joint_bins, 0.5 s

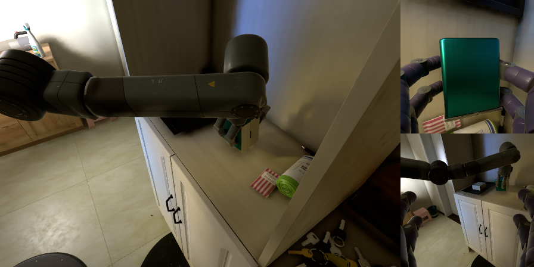R joints 7 25 9 122 112 -86 48, 533 -97 281, 1 100 -7, 99 -2 -14, 151, tips 22 -87 176, 22 87 176, -22 87 176, -22 -87 176. L joints 62 15 -15 36 -5 -91 -135, 817 529 92, 6 43 -90, 62 69 37, 67, tips 22 40 175, 22 -46 176, -22 -46 176, -22 39 175. Torso joints 844. Camera 799 31 498, -16 72 -67, 98 21 0

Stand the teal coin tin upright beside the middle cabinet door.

128 128 128 128 128 128 128 255 128 128 128 128 128 128 128 128 128 128 128 128 102 121 133 176 103 128 200 88 128 128 128 128 128 128 128 128 128 128 128 128 128
